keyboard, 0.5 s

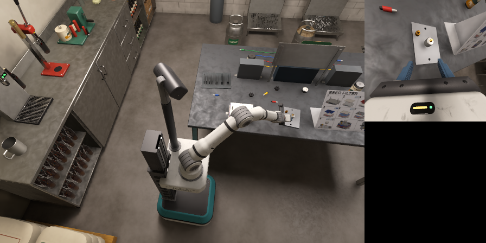R 653 1403 860, 58 74 36, 82 -49 -31, 64. Base. Camera 1493, -5 85 53, 100 6 0

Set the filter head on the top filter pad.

> d30 f2 w5 i16 e6 j11
